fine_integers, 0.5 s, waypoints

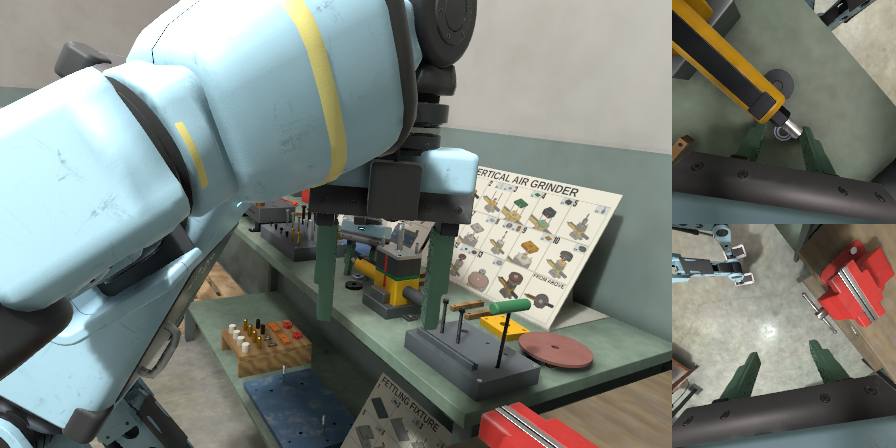R 344 -382 258, -1 -1 -100, 100 0 -1, 68. L 356 388 14, -10 -18 -98, -87 49 0, 46. Base. Camera 314 -738 407, -2 97 -24, 100 3 7
34397,-38210,25813,22245,22165,-140,6831,35583,38762,1421,14873,-25506,1586,4635,0,0,0

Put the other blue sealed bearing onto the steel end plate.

34464,-38160,25777,22246,22163,-139,6831,35582,38763,1621,14875,-25504,1592,87,18,53,5
